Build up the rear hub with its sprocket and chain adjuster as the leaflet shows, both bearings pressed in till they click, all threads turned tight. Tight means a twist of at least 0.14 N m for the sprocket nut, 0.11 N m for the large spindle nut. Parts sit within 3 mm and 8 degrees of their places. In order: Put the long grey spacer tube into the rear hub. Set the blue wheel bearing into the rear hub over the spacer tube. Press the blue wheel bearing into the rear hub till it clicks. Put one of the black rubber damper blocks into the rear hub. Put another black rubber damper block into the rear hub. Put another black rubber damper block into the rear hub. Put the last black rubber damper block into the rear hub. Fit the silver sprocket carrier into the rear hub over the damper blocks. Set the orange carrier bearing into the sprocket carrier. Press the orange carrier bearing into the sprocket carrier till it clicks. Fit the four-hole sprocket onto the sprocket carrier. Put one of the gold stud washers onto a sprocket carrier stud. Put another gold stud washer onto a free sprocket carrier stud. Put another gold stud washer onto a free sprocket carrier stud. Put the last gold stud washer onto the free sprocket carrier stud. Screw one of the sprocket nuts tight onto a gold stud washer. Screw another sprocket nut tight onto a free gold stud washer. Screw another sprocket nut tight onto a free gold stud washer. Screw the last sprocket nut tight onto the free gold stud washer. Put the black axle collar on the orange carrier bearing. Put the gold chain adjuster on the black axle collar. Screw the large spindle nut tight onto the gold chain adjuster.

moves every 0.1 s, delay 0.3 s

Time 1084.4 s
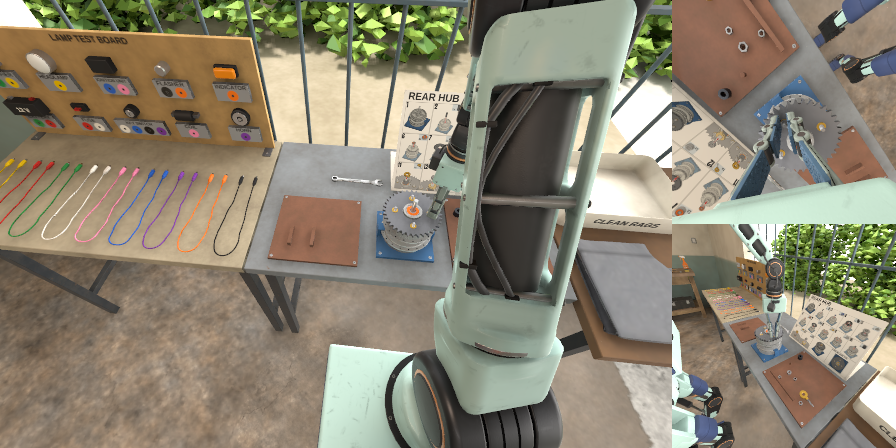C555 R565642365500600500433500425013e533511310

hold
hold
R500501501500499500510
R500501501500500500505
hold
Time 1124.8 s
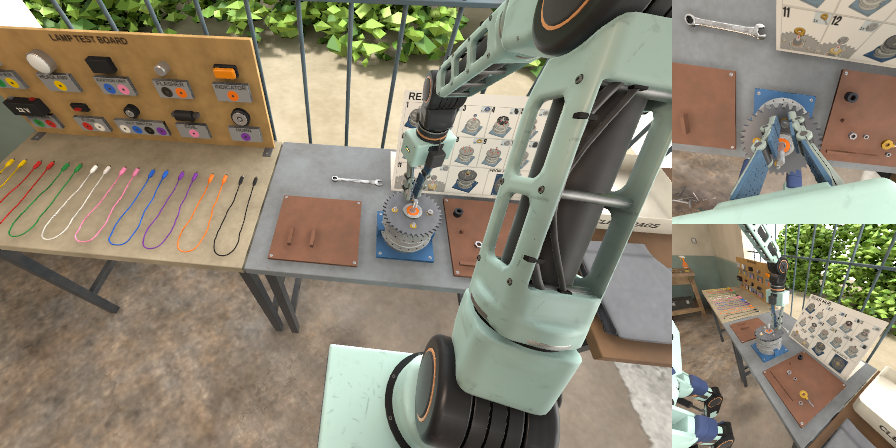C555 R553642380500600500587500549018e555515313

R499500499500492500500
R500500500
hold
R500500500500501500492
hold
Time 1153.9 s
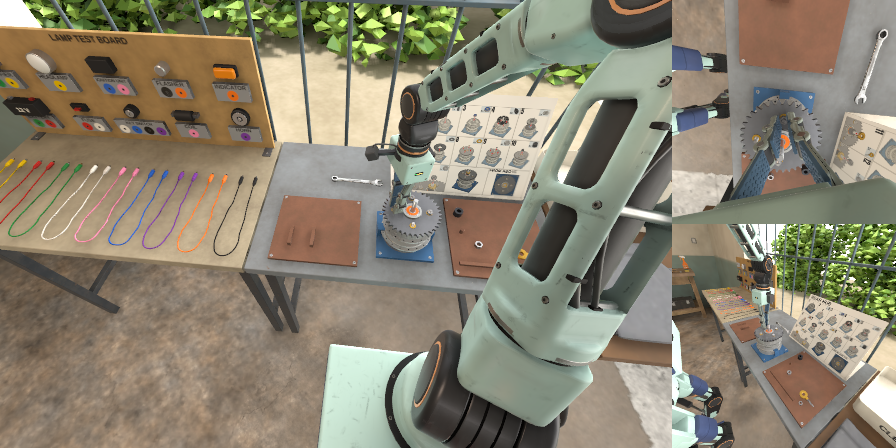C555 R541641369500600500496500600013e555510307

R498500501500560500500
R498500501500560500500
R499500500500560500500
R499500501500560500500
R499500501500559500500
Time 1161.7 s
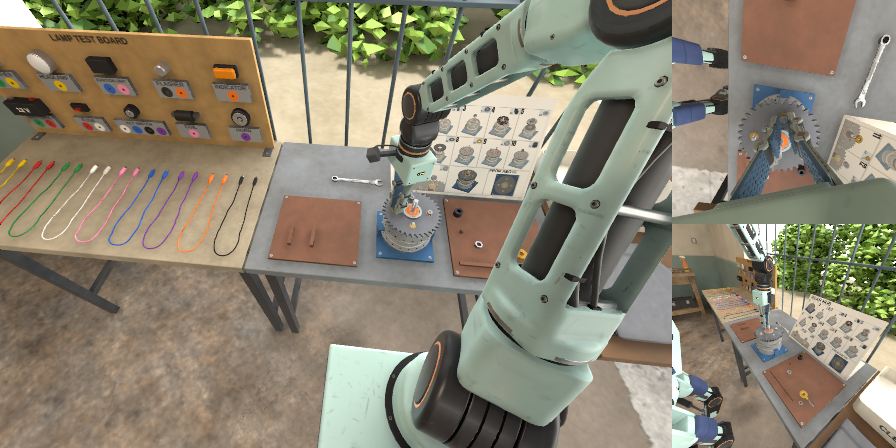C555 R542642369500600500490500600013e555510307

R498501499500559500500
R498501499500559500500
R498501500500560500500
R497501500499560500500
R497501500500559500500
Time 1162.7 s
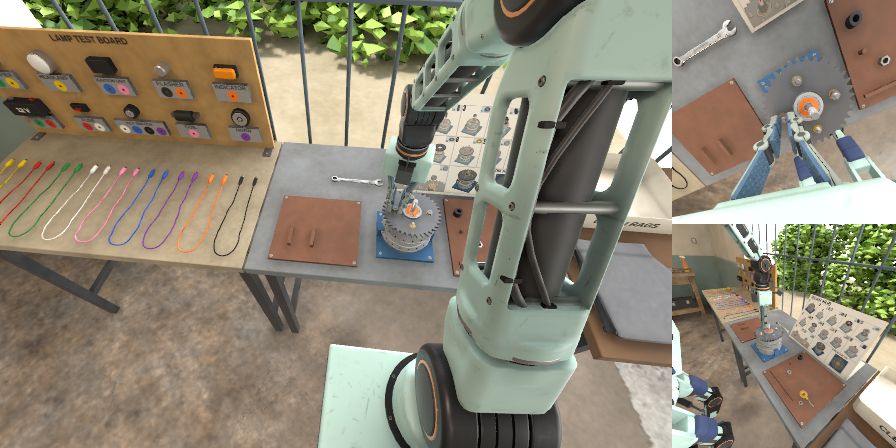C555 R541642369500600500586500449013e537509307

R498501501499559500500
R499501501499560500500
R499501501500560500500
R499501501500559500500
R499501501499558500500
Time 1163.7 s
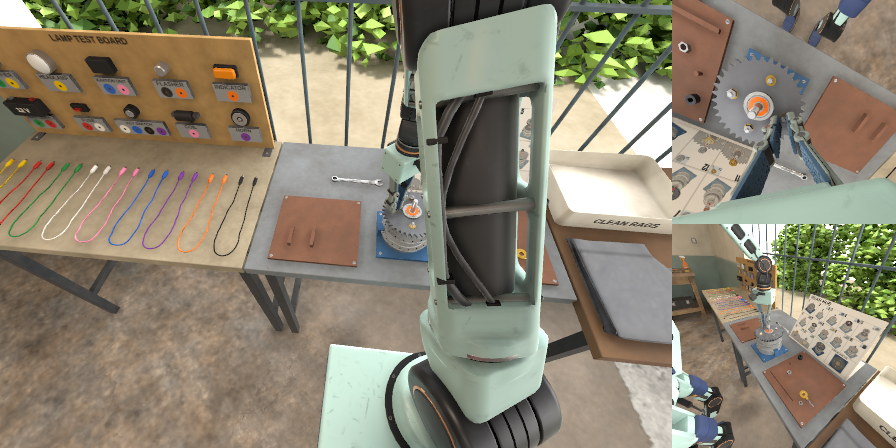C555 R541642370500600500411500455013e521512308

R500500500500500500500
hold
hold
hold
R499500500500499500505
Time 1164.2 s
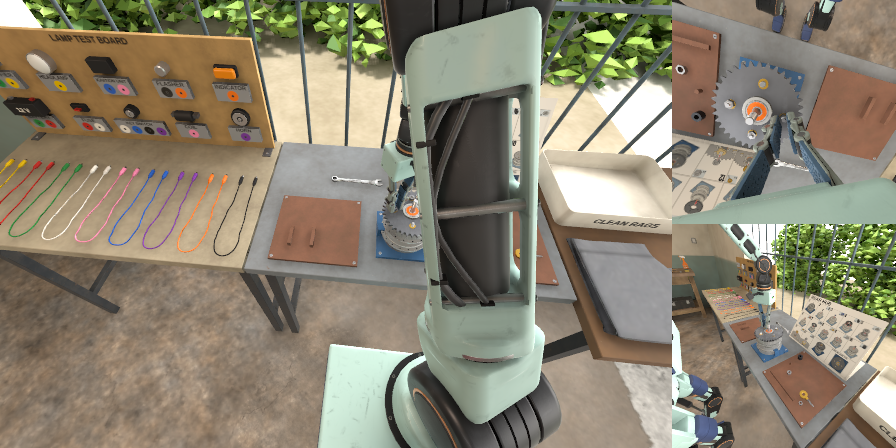C555 R541642370501600500409501460013e520512308

hold
R500500500500500500500
hold
R500500500500497500500
R499501499500478500500
R498502499500457500500
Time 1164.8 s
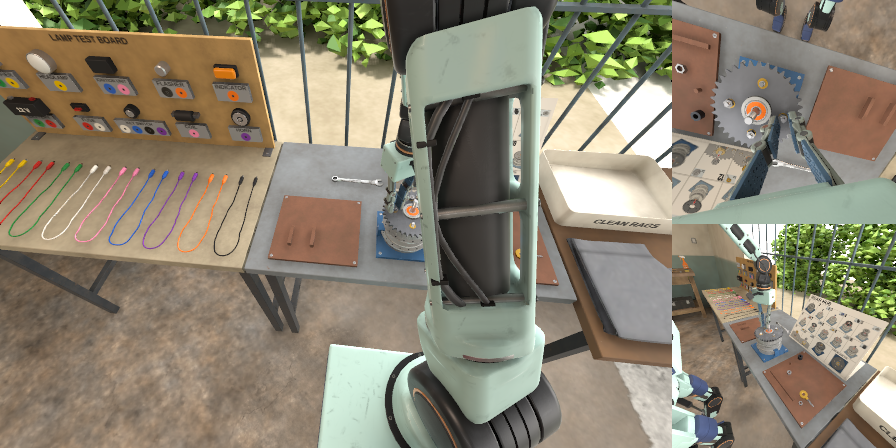C555 R541642370500600500409500459018e520512308

R498501499500446501500
R498500498500444501500
R499500498501444500500
R500500498501444500500
R500499498500444500500
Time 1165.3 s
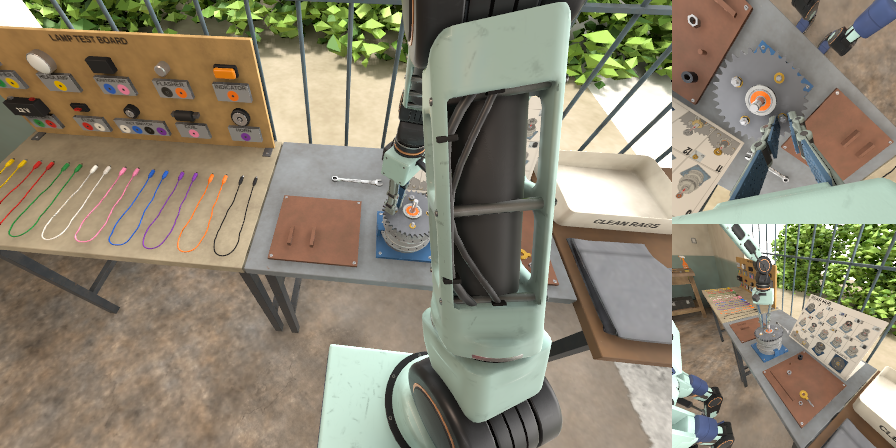C555 R540642370500600500451500413018e527510308

R501500498500444500500
R502500498500444500500
R502500499500446500500
R501499500500464500500
hold
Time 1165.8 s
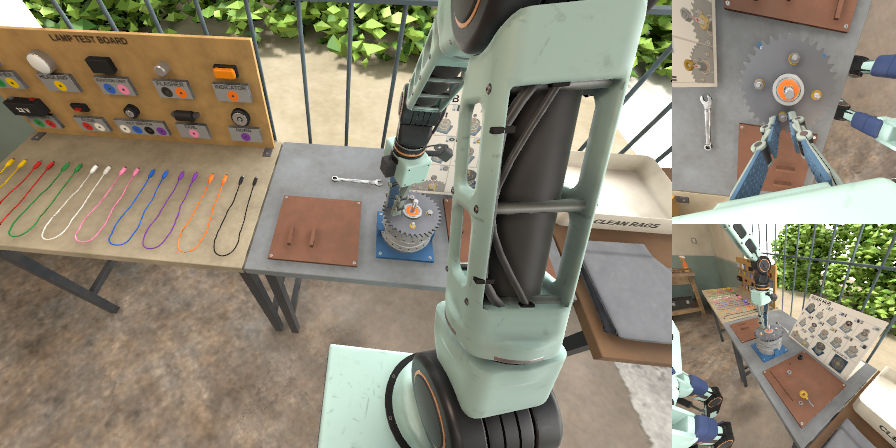C555 R540642369500600500541500409018e533509307

R500500500
hold
R500500500500500500492
R500500500
hold
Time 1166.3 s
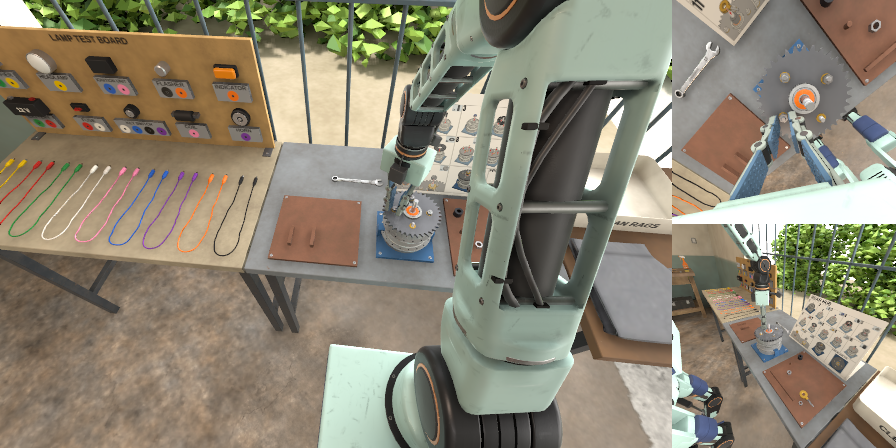C555 R540642368500600500582500442018e537509307

hold
R500500500500503501500
R499500501500521501496
R499500501500542500500
R498500502500553500500
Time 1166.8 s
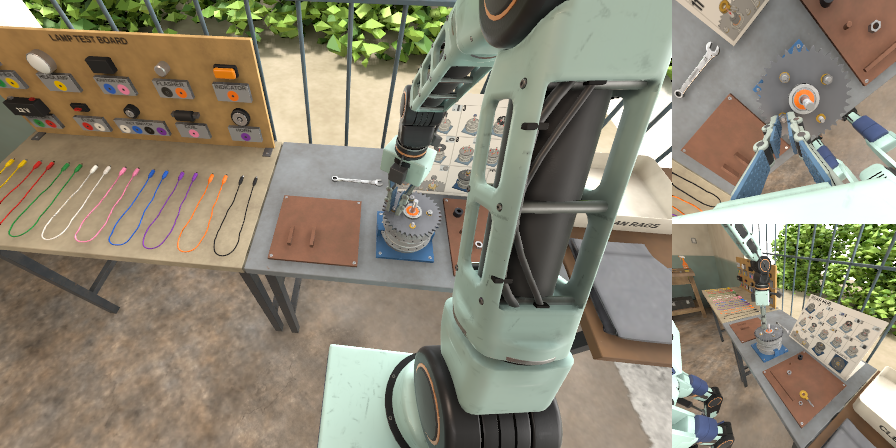C555 R541642368500600500581500441013e537509307

R499501503499556500500
R499501503499556500500
R499501503500556500500
R500501503500556500500
R500501503500556500500
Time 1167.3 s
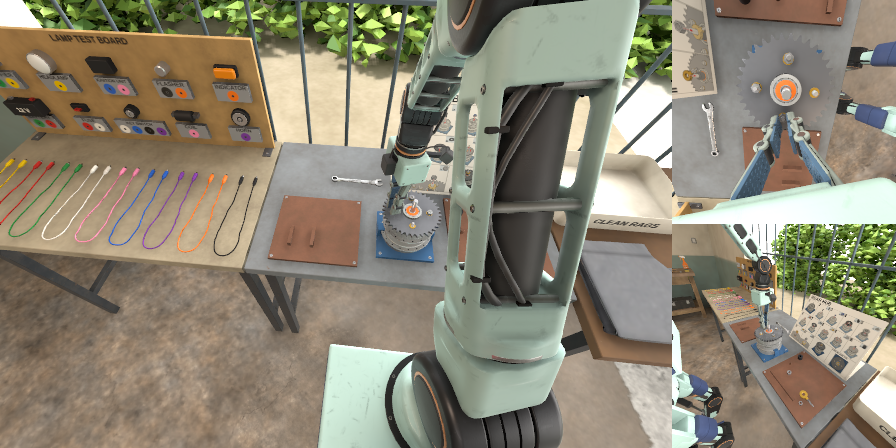C555 R540642369500600500512500401013e532509308

R501501503500556499500
R501501503499553500500
R501501502500535500500
R500501501500513500500
hold
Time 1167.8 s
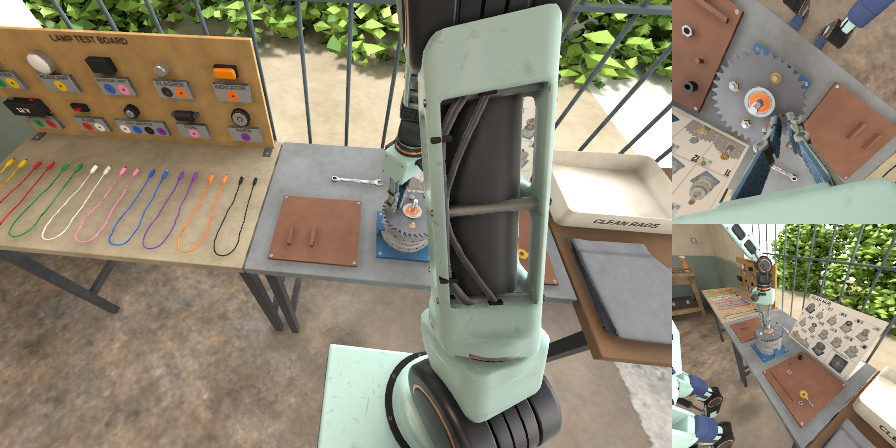C555 R541642371500600500420500440013e523511309

R499501501500500500500
hold
R500500500500500500500
hold
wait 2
R500500500500499500510
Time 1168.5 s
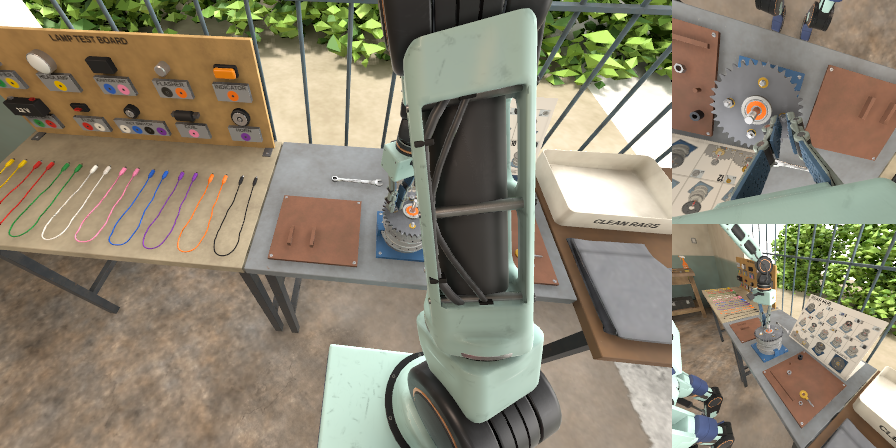C555 R541642371500600500409500459013e520512309

R500500500500499500505
hold
R499501500500483500500
R498501499501461500500
R499500499501447500500
R499499498501444500500
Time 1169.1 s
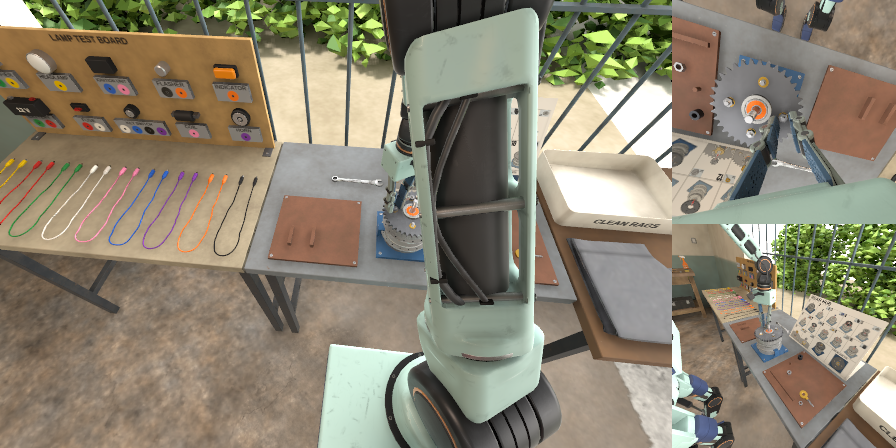C555 R541642371500600500410500456018e521512309

R499500497500444500500
R500500496500444500500
R501500497500444500500
R501500497501443500500
R501500497500444500500
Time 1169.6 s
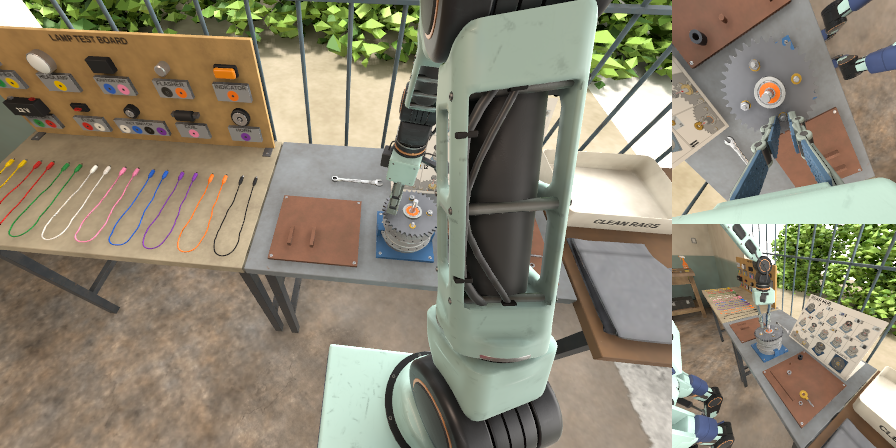C555 R540642370500600500486500401018e529510308

R502499498500446500500
R502500499500461500500
R501500499500483500500
R500500500500497500500
hold
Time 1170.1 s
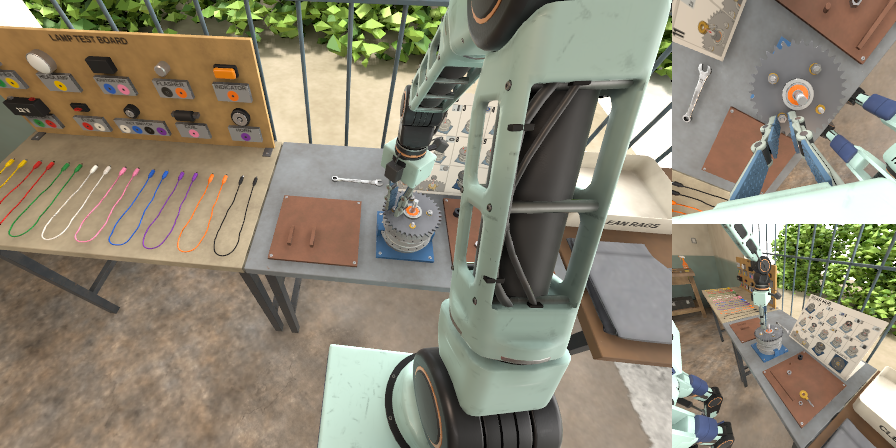C555 R541642368500600500577500436018e537509307

R500500500500500500492
hold
hold
R501500500
R501500500500501500500
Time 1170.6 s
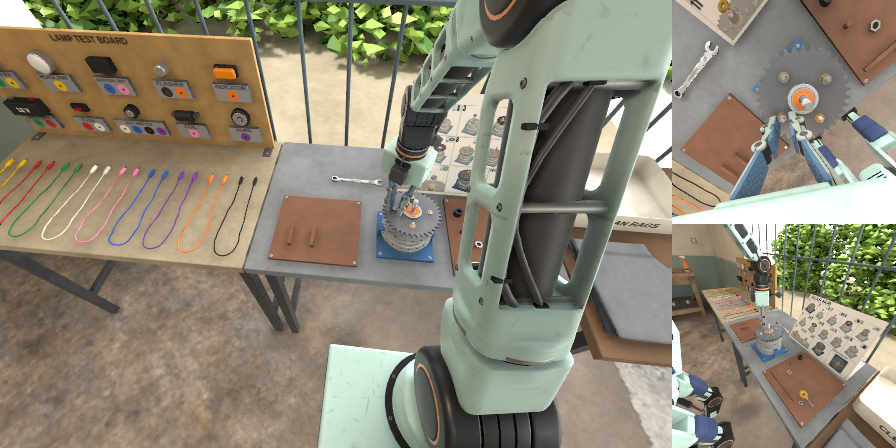C555 R541642368500600500582500443016e537509307

R500500501500517500497
R500501502500540500497
R499501502500553500505
R500501503500556500500
R500501503499556500500
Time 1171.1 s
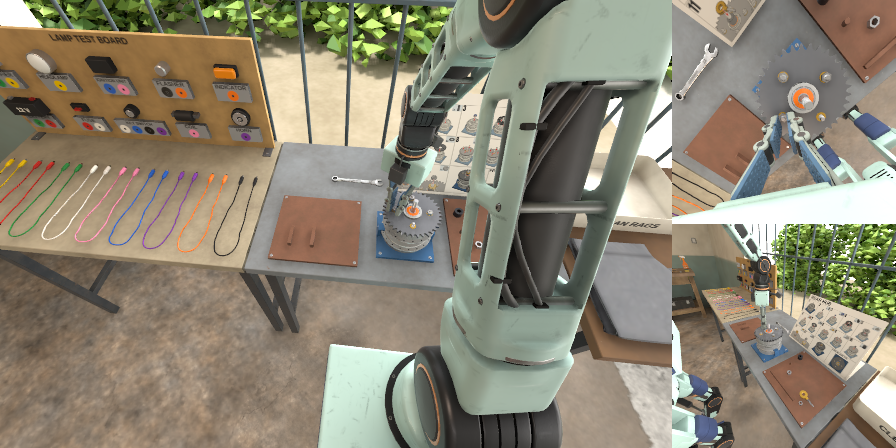C555 R540642368500600500570500429013e535509307

R501501503499556500500
R501501503500556500500
R502501503500556499500
R502501502499556499500
R502501502499555499500
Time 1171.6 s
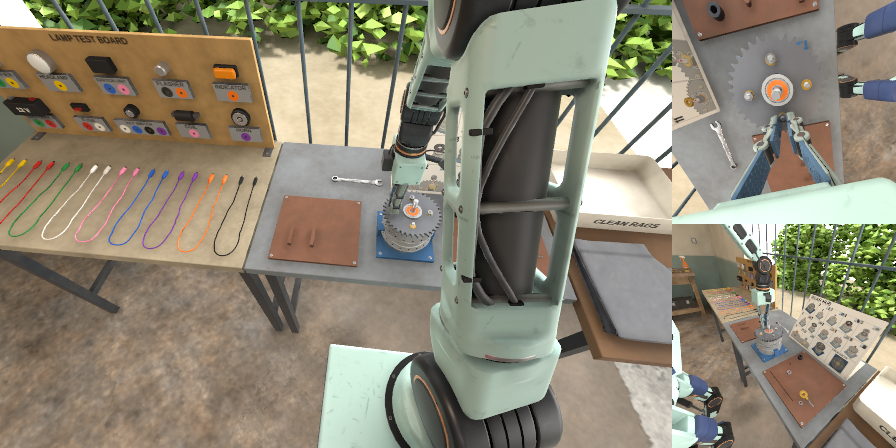C555 R540642370499600500475500403013e527510308

R502501501500540499500
R501501501500517499500
hold
hold
R501501500500499500510
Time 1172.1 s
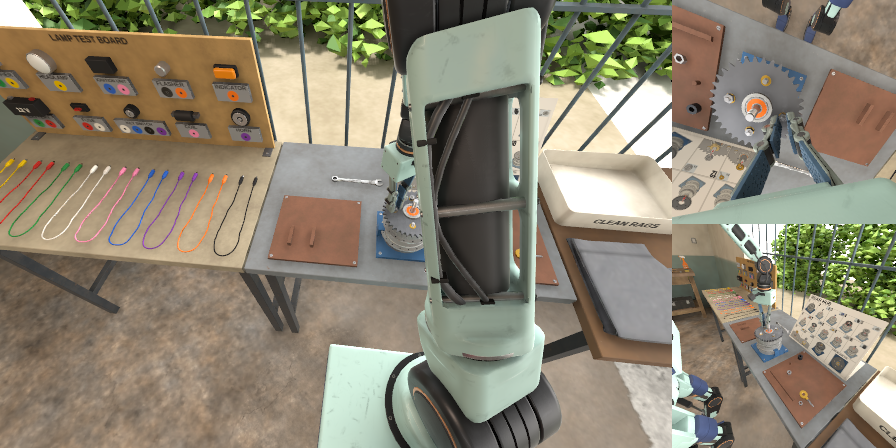C555 R541642371500600500411500455013e520512309

R500501500500499500505
hold
hold
R500500500501493500500
R499500499501472500500
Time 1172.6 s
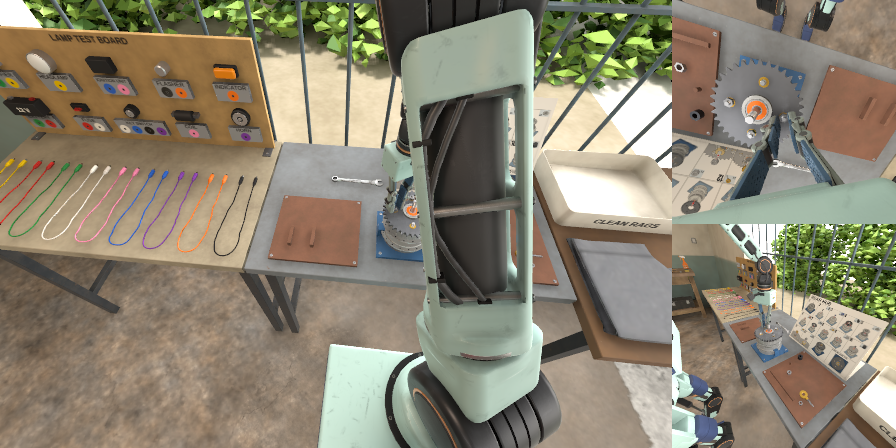C555 R541642371500600500409500458018e520513309

R499499498500453500500
R499499498500445500500
R498499498500444500500
R499500497500444500500
R500500498500444500500
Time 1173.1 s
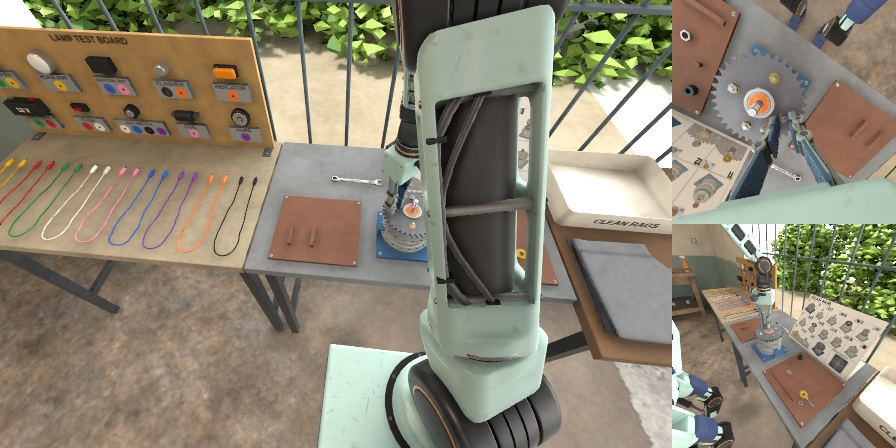C555 R541642370500600500439500421018e525511308

R501500498500444501500
R501500497500444501500
R502500497501445500500
R502500498501451500500
R501500500500472500500
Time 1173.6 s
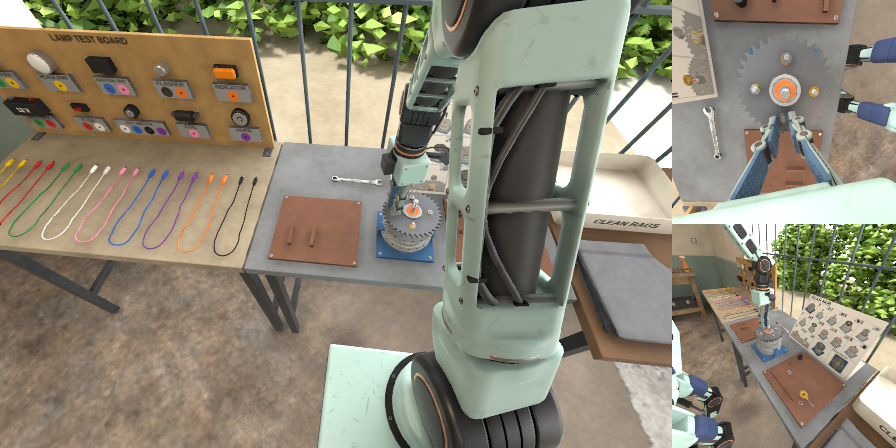C555 R540642369500600500538500408018e534509307

R500500500
R500500501500499500500
hold
hold
R500501500500501500492
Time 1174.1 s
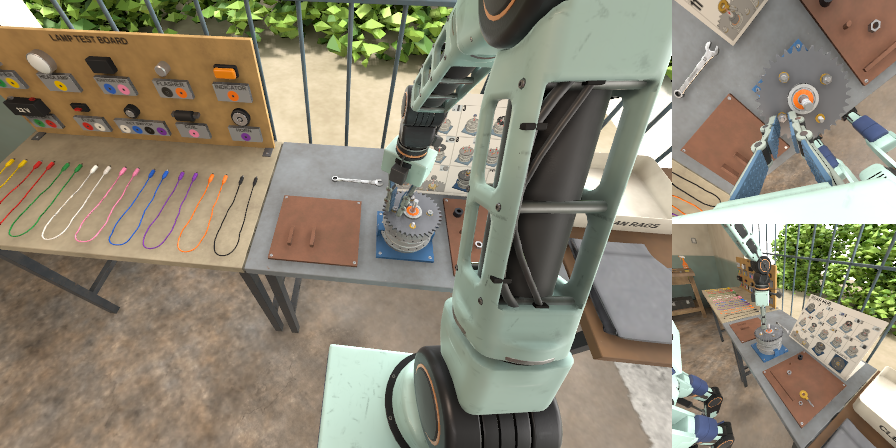C555 R541642368500600500582500442018e537509307

hold
hold
R501500500
hold
R501500500500500500497
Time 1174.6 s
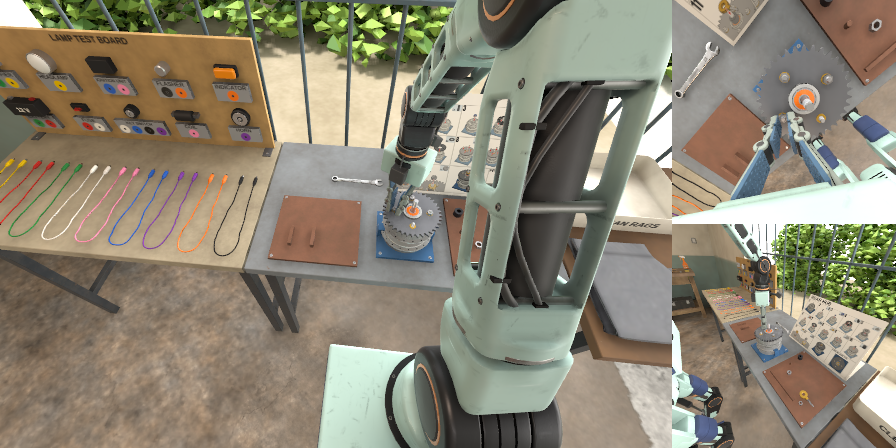C555 R541642368500600500582500442013e537509307

R501500500500507500497
R500500501499528500497
R499500502499547500505
R499500502500555500500
R499500502500556499500
R500501503499557499500
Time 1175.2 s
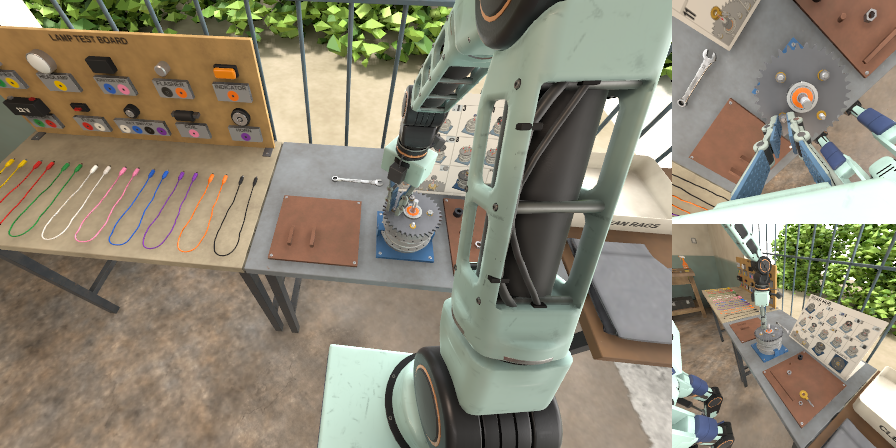C555 R541642369499600500563500422013e534509307

R500501503499556500500
R501501503500555500500
R501501503500556499500
R502501503500556499500
R502501502500549500500
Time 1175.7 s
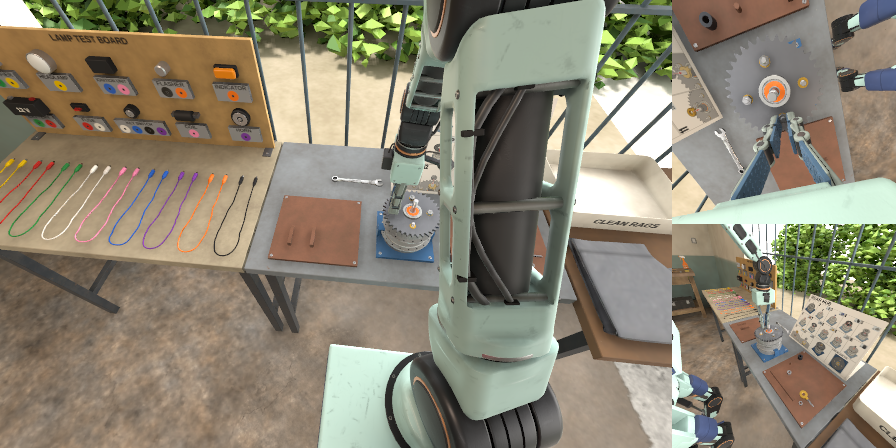C555 R540642370499600500464499407013e526511308

R501501502500528500500
hold
hold
R500500500500500500500
hold
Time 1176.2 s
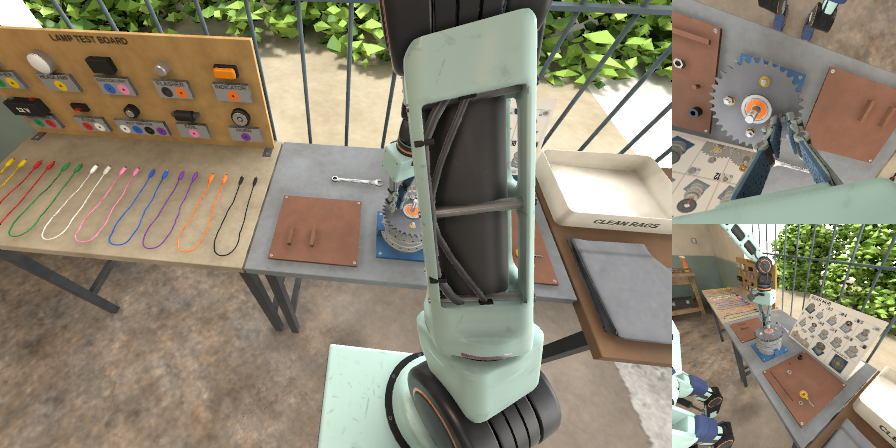C555 R541642371500600500410500457013e520513309

hold
hold
hold
R500500500500500500510
R500500500500500500505
hold
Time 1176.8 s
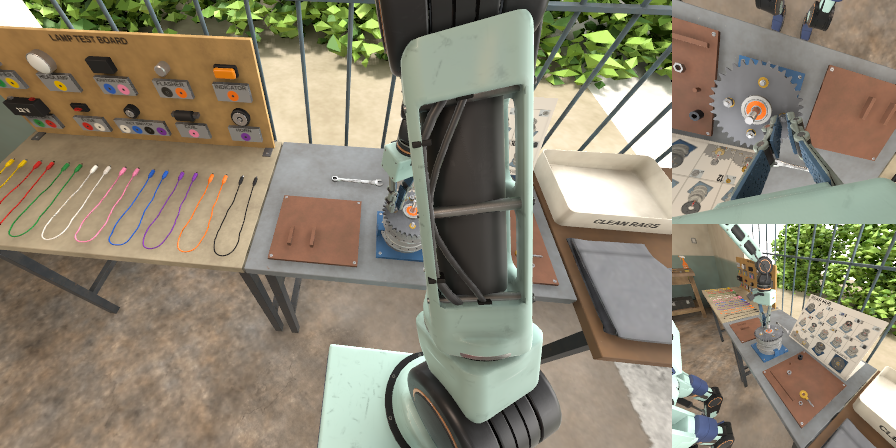C555 R541642371500600500409500459013e520513309

hold
R500500500500487500500
R499501500500465500500
R498500499501449500500
R498500498501444500500
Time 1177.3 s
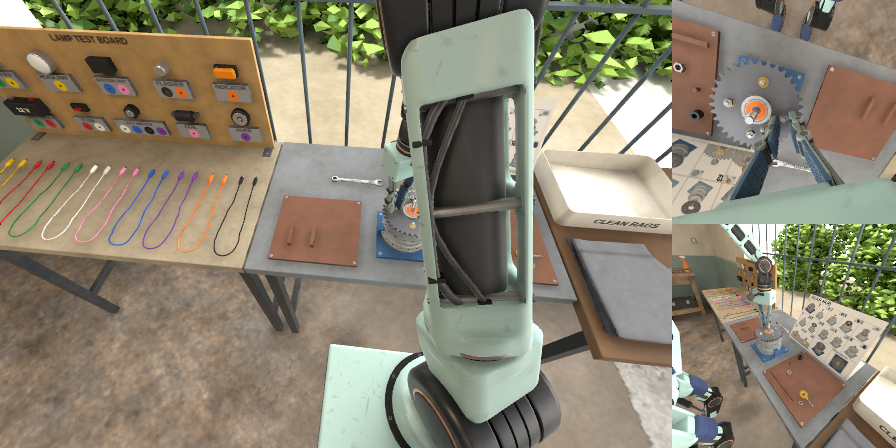C555 R541642371500600500412500452018e521512309

R499499497501444500500
R500500497500444500500
R500500497500443500500
R501500497500444500500
R502500497500444500500
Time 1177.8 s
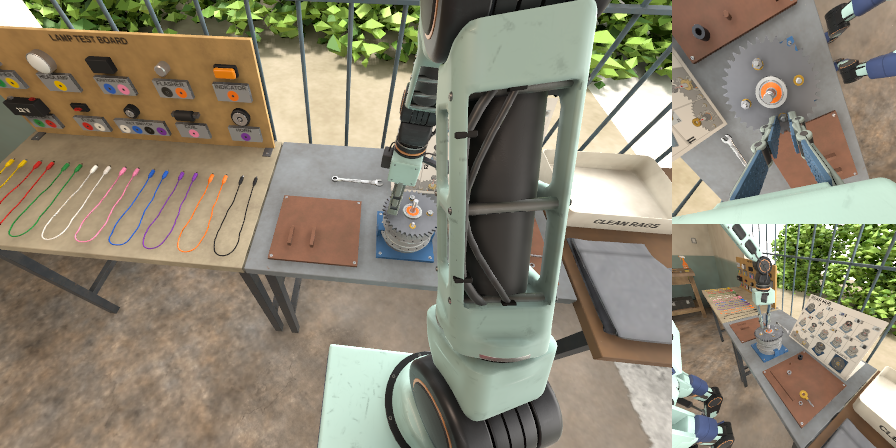C555 R540642370500600500482500402018e527510308

R502500498500444500500
R501500499500457500500
R501500499500479500500
R501500500
hold
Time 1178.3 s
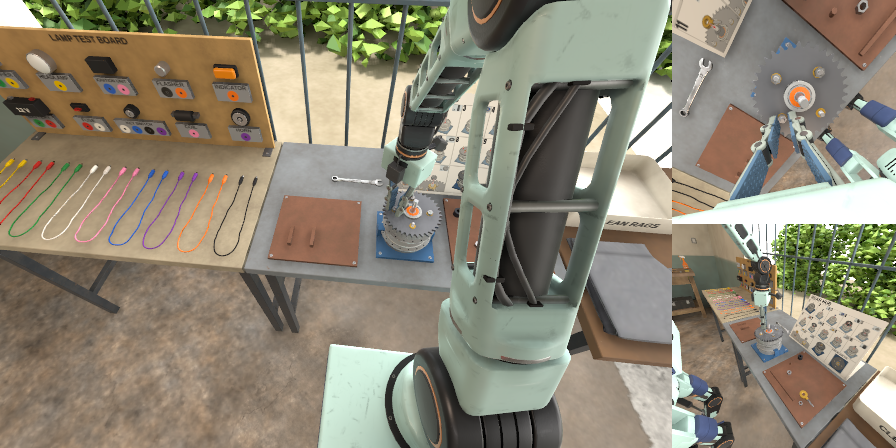C555 R541643368500600500579500438018e536509307

hold
R500501501500501501491
hold
hold
hold
hold
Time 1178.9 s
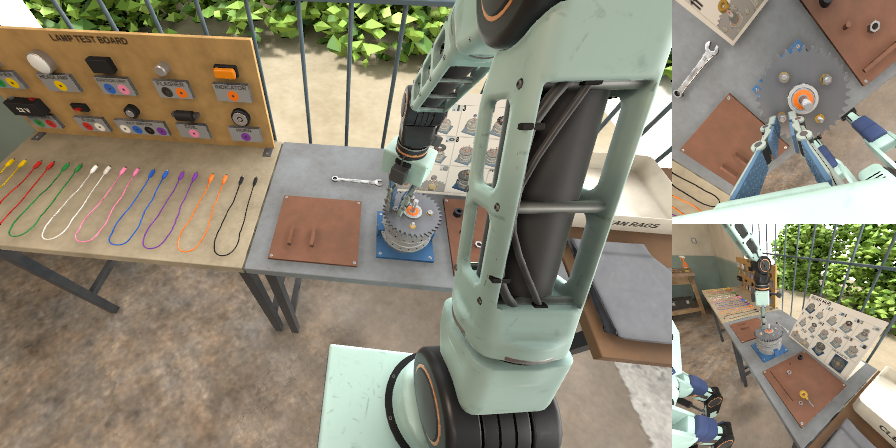C555 R541642368500600500582500443016e537509307

hold
R501501500500510499492
R500501501500528499500
R500501501500541500500
R500501502500546500500
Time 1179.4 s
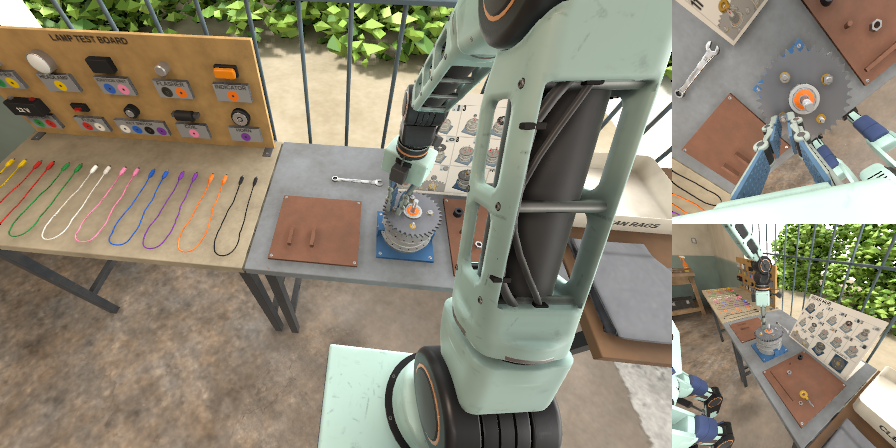C555 R541642368499600500581500441012e537509307

R500502502499540500500
R500502501499528500500
R500502501500520500500
R500502501500517500500
R500502501500516500500
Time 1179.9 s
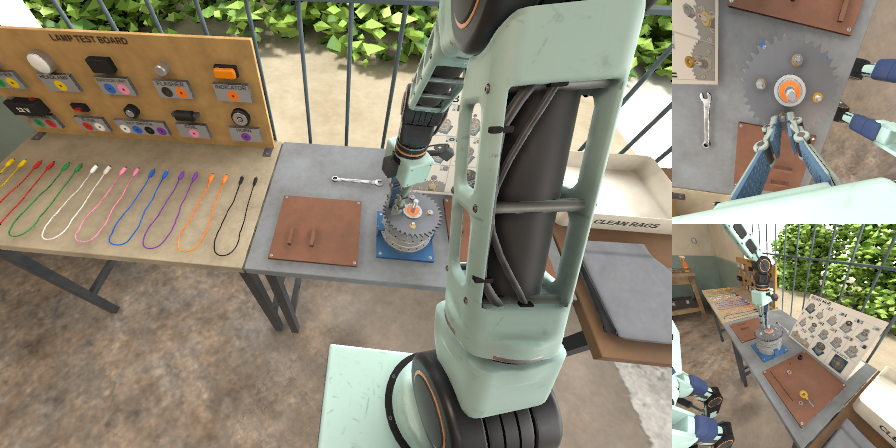C555 R540642369500600500525500403012e531510308

R500502501500516500500
R500502501499517500500
R500502501499517500500
R501502501500517500500
R500502501500516500500
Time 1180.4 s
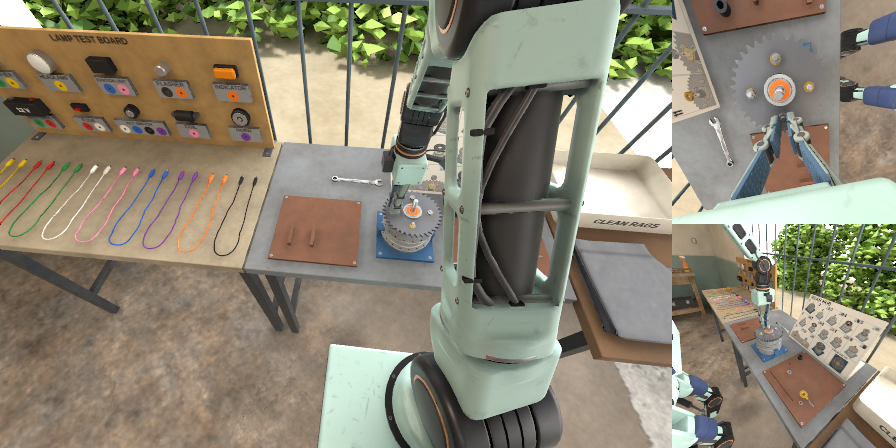C555 R540642370500600500498500400012e529510308

R500502501500514500500
R500502501500511500500
R500500500500497500500
R500500500500494500500
hold
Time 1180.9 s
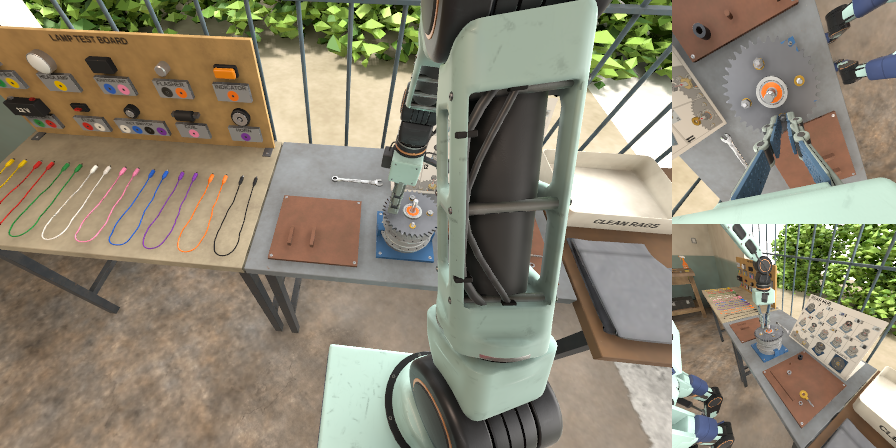C555 R540642370500600500470500405012e527511308

hold
hold
R500500501500500500510
R500500501500500500506
hold
hold
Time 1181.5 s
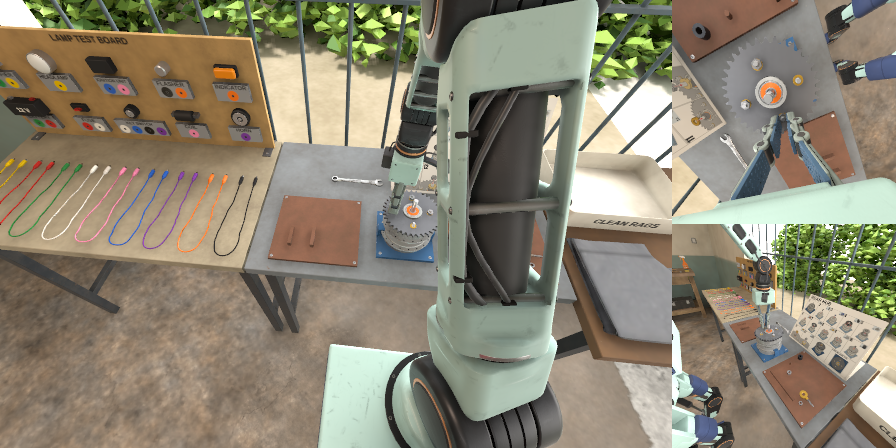C555 R540642370500600500473500404013e527510308

hold
hold
R500488500500498500500
R501474500500494500505
R505459498500485500500
R513450496500476500500
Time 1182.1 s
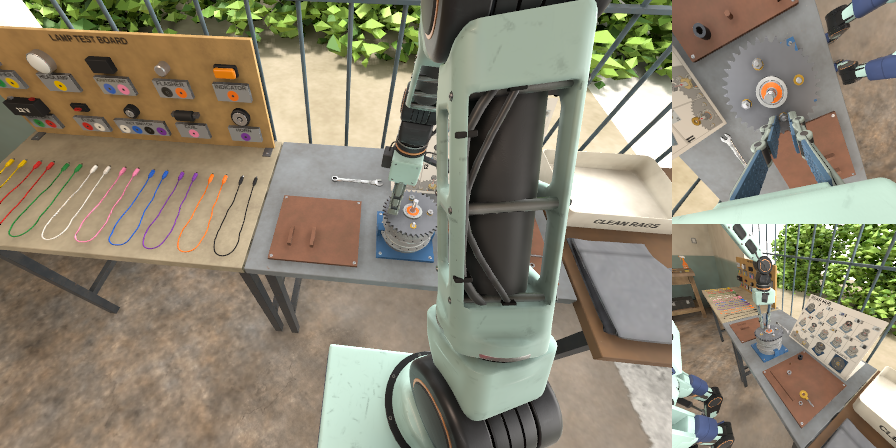C555 R540642370500600500474500404018e527510307

R528451492500468500500
R542460488500464500500
R553478486500460500500
R560496483500456500500
R561511483500454500500
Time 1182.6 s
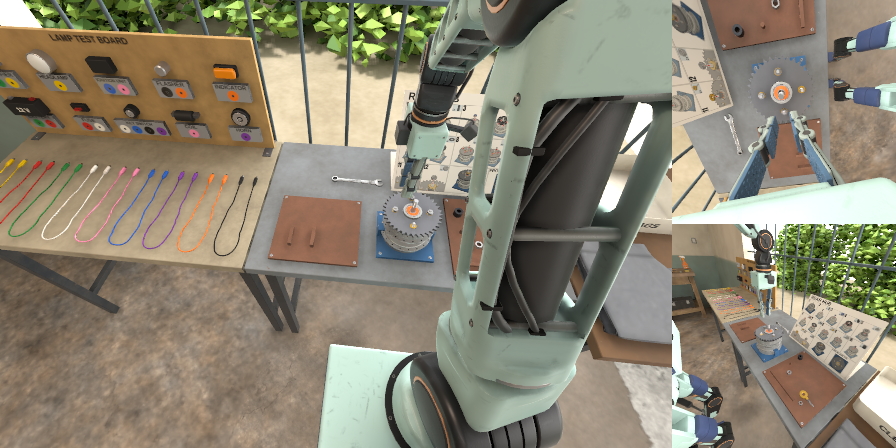C555 R549619368500600500514500401023e536501293

R560519483500452499500
R558526483500451499500
R556529484500450499500
R556532485500450499500
R554533486501451499500
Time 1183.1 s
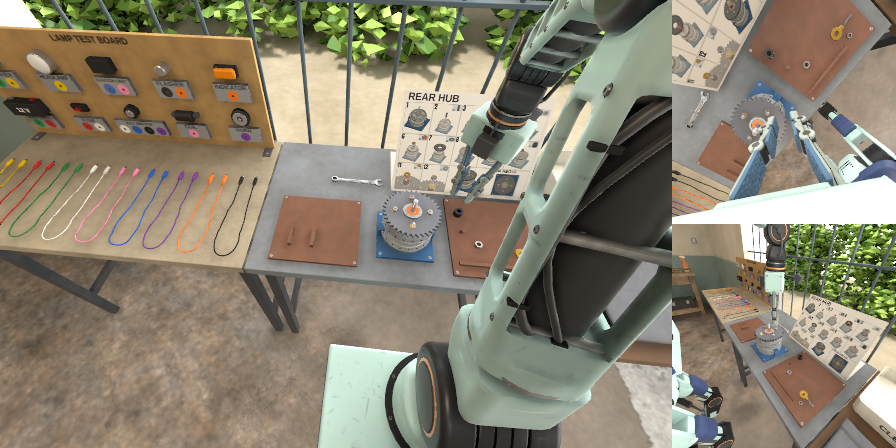C555 R580621358499600500583501444023e548502294

R552535486501453499500
R552537485501455499500
R550539486500457499500
R549540486500460499500
R544539488501466499500
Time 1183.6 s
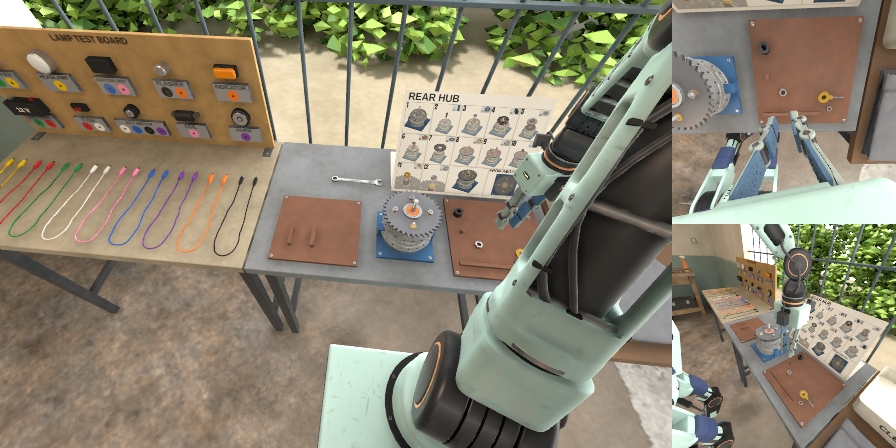C555 R610639350499600500595501530023e568511301

R538536490501472499500
R526528493501480499500
R515520496501488499500
R506510498500494499500
hold
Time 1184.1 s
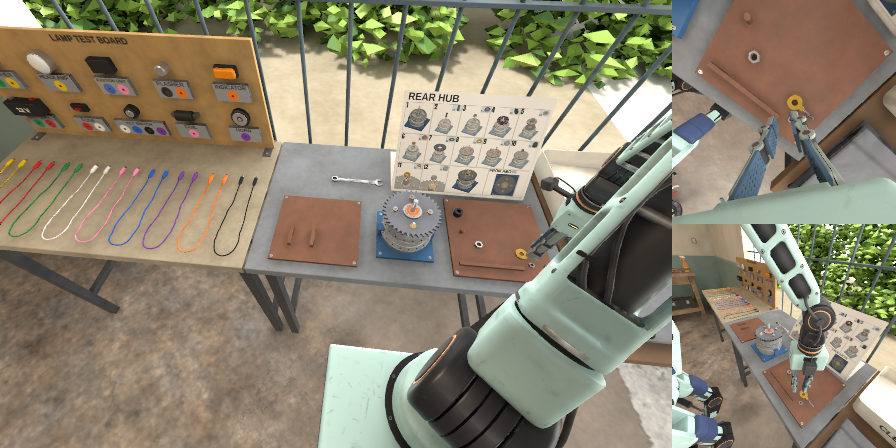C555 R633660343499600500559501581023e590525303

R500500501
R500500500
hold
hold
hold
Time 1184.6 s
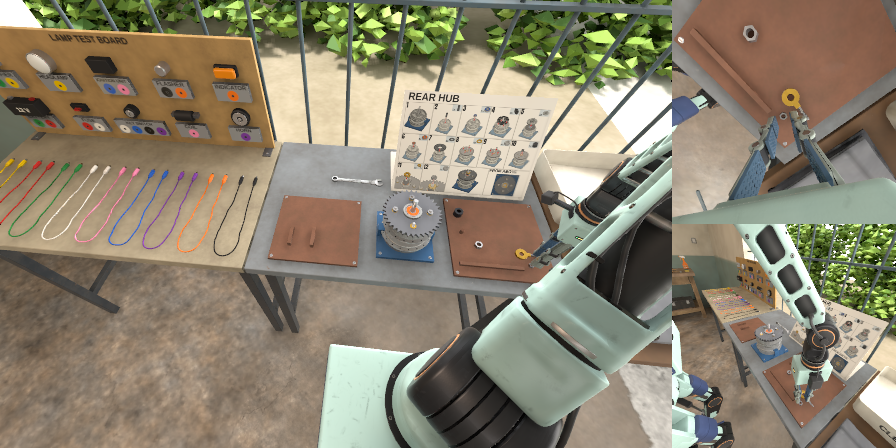C555 R636664343500600500552500585023e592527303

R500507499
R500515498500499500500
R500516498
R500512499
R500507500
hold
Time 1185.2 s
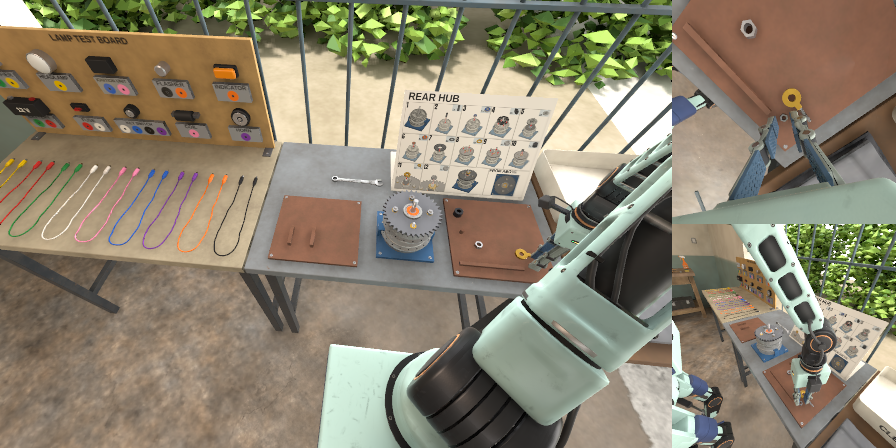C555 R635668342500600500552500586023e594530304

hold
R500500500500500500487
hold
hold
hold
